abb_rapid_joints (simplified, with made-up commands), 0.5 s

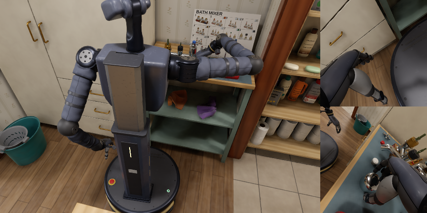R joints 79 72 -83 99 119 -69 -66, 466 -301 890, 0 0 -100, 6 100 0, 42, tips 15 8 124, 15 85 125, 7 44 69, -10 41 62, -22 40 55. L joints -47 13 -13 75 52 14 -36, 68 242 409, 0 0 -100, -100 0 0, 96, tips 15 12 123, 21 -106 124, 4 -106 125, -13 -107 122, -28 -104 102. Torso joints 625. Base. Camera -770 -228 1673, 72 10 -68, 16 -99 1
T_ROB_R: MoveAbsJ [78.6,71.5,-82.9,99.2,119.4,-69.5,-66.2], v10, fine, tool0;
T_ROB_R: g_MoveTo 41.7;
T_ROB_R: Set_thumb [14.6,7.9,124.3];
T_ROB_R: Set_index [14.7,85.0,125.3];
T_ROB_R: Set_middle [6.7,44.2,69.4];
T_ROB_R: Set_ring [-10.0,40.6,62.1];
T_ROB_R: Set_little [-21.7,39.7,55.0];
T_ROB_L: MoveAbsJ [-46.6,13.3,-12.7,74.7,51.5,14.3,-36.1], v10, fine, tool0;
T_ROB_L: g_MoveTo 96.0;
T_ROB_L: Set_thumb [15.0,12.0,123.1];
T_ROB_L: Set_index [21.1,-105.7,124.2];
T_ROB_L: Set_middle [4.0,-106.2,125.3];
T_ROB_L: Set_ring [-12.5,-106.9,121.5];
T_ROB_L: Set_little [-28.1,-104.4,102.2];
Set_torso [625.0];
Set_base [0.0,0.0,0.0];

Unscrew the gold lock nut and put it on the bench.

T_ROB_R: MoveAbsJ [81.9,71.6,-80.3,99.7,120.2,-73.8,-62.6], v80, fine, tool0;
T_ROB_R: g_MoveTo 40.1;
T_ROB_R: Set_thumb [15.2,9.4,124.3];
T_ROB_R: Set_index [14.7,83.2,125.3];
T_ROB_R: Set_middle [6.7,43.6,73.3];
T_ROB_R: Set_ring [-10.0,40.3,65.9];
T_ROB_R: Set_little [-21.2,39.6,58.5];
